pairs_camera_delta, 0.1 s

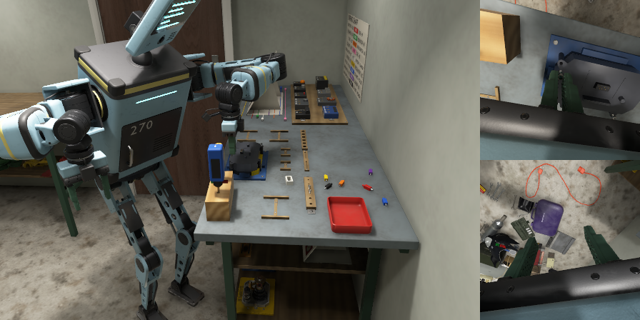R -395 106 964, 5 89 44, 79 -31 53, 70. L -26 -36 1292, 5 90 44, 12 -44 89, 8. Base. Camera 650, -4 -89 -44

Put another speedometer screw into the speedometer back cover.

R: position x=+0 y=-1 z=+0 | L: position x=-2 y=+15 z=+8 rotation rx=+0.0 ry=-0.1 rz=+0.2 grip=-8 | base forward=+0 left=+0 turn_left=+0.0
